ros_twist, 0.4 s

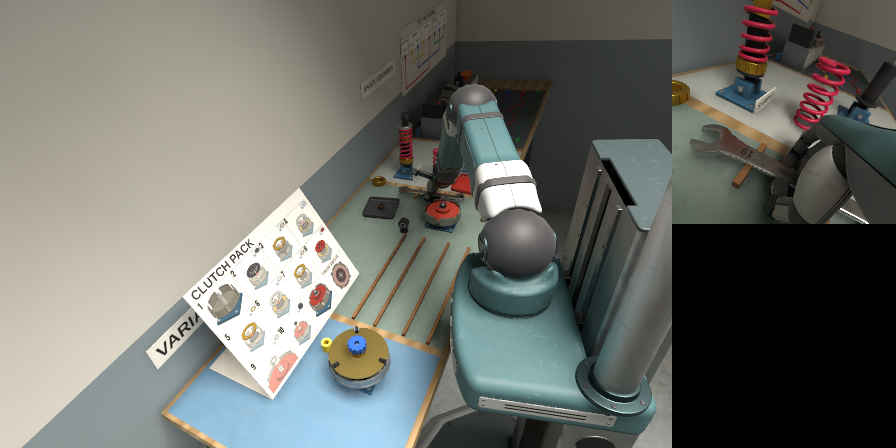R 246 -672 1, 37 -11 -92, -24 -97 2, 6, tips 17 31 106, 18 61 108, 6 44 69. Base. Camera 166 565 809, 27 -76 -59, -96 -24 -13

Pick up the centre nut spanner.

twist: {linear: {x: 0.000, y: 0.000, z: 0.013}, angular: {x: 0.00, y: 0.00, z: 0.00}}
gripper: {position: 0.000}
thumb: {thumb_x: 0.000, thumb_y: 0.000, thumb_z: 0.000}
index: {index_x: 0.000, index_y: 0.000, index_z: 0.000}
middle: {middle_x: 0.000, middle_y: 0.000, middle_z: -0.007}
cmd_vel: {linear: {x: 0.000, y: 0.000}, angular: {z: 0.000}}
